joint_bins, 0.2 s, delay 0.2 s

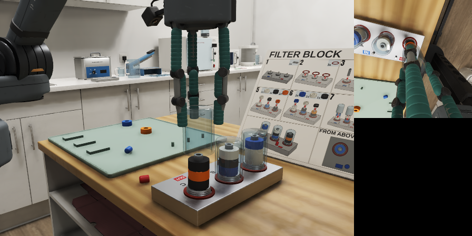R joints -11 79 32 70 -28 93 -63, 371 -358 167, 0 -1 -100, -54 -84 1, 50. Torso joints 721. Base. Camera 40 -687 267, 64 74 -22, 75 -66 -2

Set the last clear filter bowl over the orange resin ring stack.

121 136 134 135 135 111 134 89 128 128 128 128
